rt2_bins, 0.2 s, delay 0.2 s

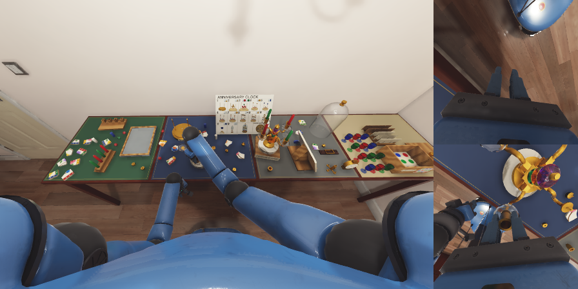R 517 110 958, 0 0 -100, 75 -66 0, 26. L 388 216 752, 0 0 -100, -75 66 0, 21. Base. Head -1 54. Camera 103 -1 1681, 58 -1 -81, -1 -100 0

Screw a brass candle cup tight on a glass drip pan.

0 128 128 128 128 128 128 145 128 128 128 128 128 128 198 128 128 128 128 128
